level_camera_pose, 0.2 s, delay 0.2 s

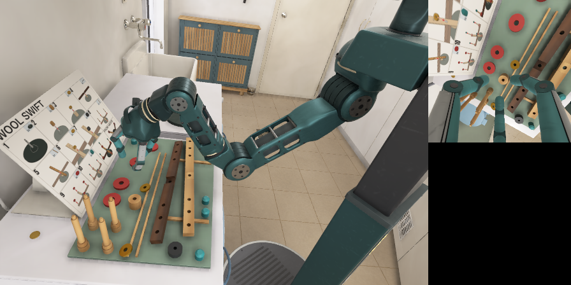R -167 457 526, -23 97 3, 96 23 -12, 45, tips 0 -31 153, 27 15 152, -27 15 153. Base. Camera 621, 7 58 81, 99 -12 0
R458614382477597503596523488045t500500500i500500500m500500500 B500500500

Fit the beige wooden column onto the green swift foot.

R458614382477597503596524488046i499500500m501500500 B500500574
